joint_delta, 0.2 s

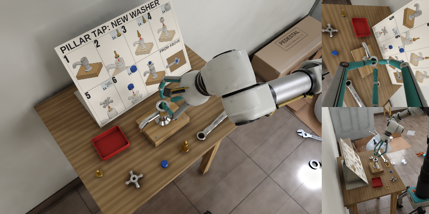R joints 42 44 -68 138 28 -92 125, 506 -89 998, 51 12 -85, 62 -74 26, 23, tips 0 -18 199, 16 9 199, -16 9 199. Torso joints 468. Base. Camera 177 175 1633, 43 -31 -85, -59 -81 0

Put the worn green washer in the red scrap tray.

R495492497468488527490495t500503499i497499499m503498499 B500500500
